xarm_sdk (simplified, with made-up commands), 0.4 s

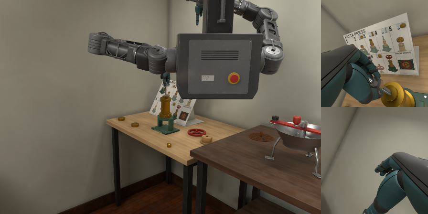R 517 14 694, 52 1 -85, 84 -19 51, 96, tips 15 -12 123, 21 106 124, 4 106 125, -13 107 122. L 454 210 303, 1 0 -100, -97 25 -1, 20, tips 15 -29 124, 24 -64 125, 6 -64 125, -10 -43 55. Base. Camera -1128 220 564, 97 1 -25, 1 -100 0
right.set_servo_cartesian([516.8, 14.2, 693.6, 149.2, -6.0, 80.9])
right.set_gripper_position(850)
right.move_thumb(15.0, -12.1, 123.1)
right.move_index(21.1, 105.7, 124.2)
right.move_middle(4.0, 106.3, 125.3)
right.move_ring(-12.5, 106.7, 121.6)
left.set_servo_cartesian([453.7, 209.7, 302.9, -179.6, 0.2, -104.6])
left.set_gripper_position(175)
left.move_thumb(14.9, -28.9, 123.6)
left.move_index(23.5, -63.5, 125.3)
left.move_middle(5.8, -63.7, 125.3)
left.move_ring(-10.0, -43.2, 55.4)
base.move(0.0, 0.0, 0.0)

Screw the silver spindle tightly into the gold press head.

right.set_servo_cartesian([517.2, 14.4, 693.9, 149.2, -6.0, 80.9])
right.move_thumb(14.9, -12.0, 123.1)
right.move_index(21.1, 105.6, 124.3)
right.move_ring(-12.6, 106.7, 121.6)
left.set_servo_cartesian([455.0, 210.4, 304.9, -179.6, 0.1, -104.7])
left.set_gripper_position(64)
left.move_thumb(14.8, -28.1, 123.6)
left.move_index(23.5, -63.9, 125.3)
left.move_middle(5.8, -64.2, 125.3)
left.move_ring(-9.9, -43.3, 55.3)
base.move(0.0, 0.1, 0.0)
